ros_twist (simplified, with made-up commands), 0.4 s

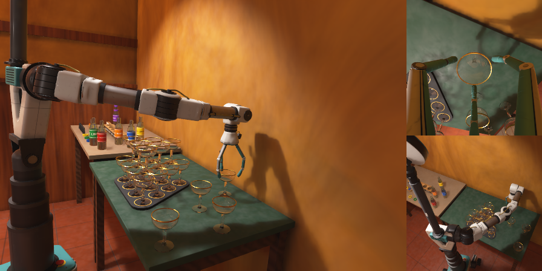R 687 -497 109, 0 0 -100, -45 -89 0, 97, tips 0 -54 199, 48 28 199, -48 28 199. Base. Camera -309 -1207 534, 74 65 -20, 67 -74 7

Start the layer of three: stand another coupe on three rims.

twist: {linear: {x: 0.000, y: 0.000, z: -0.002}, angular: {x: 0.00, y: 0.00, z: 0.00}}
gripper: {position: 0.069}
thumb: {thumb_x: 0.000, thumb_y: 0.020, thumb_z: -0.002}
index: {index_x: -0.023, index_y: -0.013, index_z: -0.002}
middle: {middle_x: 0.024, middle_y: -0.011, middle_z: -0.002}
cmd_vel: {linear: {x: 0.000, y: 0.000}, angular: {z: 0.000}}
